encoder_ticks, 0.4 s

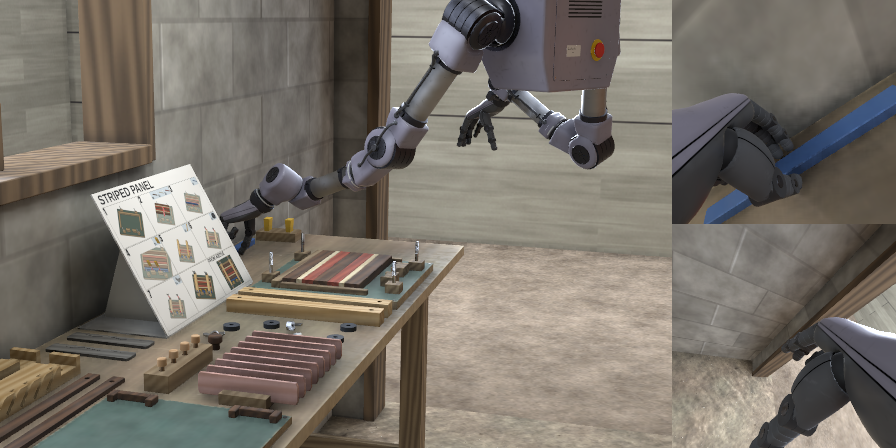R joints 6 20 122 17 -90 10, 480 -340 237, 0 0 -100, 100 0 0, 96, tips 15 -12 123, 26 105 124, 5 106 125, -16 106 122, -40 102 103. L joints 29 7 39 -32 -32 54, 635 410 21, 13 8 -99, -82 -55 -15, 27, tips 15 -26 124, 22 -68 125, 5 -68 125, -11 -40 66, -27 -37 59. Torso joints 582. Base. Camera -1386 1909 597, 72 -66 -20, -67 -74 1
2117,2275,3438,2241,1028,2167,96,15,-12,123,26,105,124,5,106,125,-16,106,122,-40,102,103,2378,2130,2497,1689,1680,2660,27,15,-26,124,22,-68,125,5,-68,125,-11,-40,66,-27,-37,59,582,0,0,2048

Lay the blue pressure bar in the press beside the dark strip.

2116,2276,3439,2242,1028,2168,96,15,-12,123,26,105,124,5,106,125,-16,106,122,-40,102,103,2384,2129,2474,1672,1696,2679,24,15,-29,124,22,-66,125,5,-65,125,-11,-40,66,-27,-38,59,582,0,0,2048
